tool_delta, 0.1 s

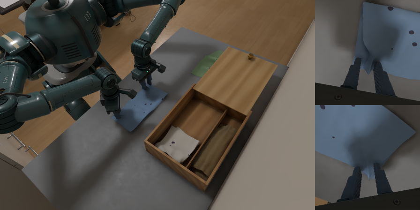R -210 713 491, -1 100 0, 11 0 -99, 25. L -93 713 641, 0 100 1, -63 1 -78, 26. Base. Camera 739, -5 80 59, 100 6 0

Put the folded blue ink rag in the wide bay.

R498501501500500500501 L500495501500500500504
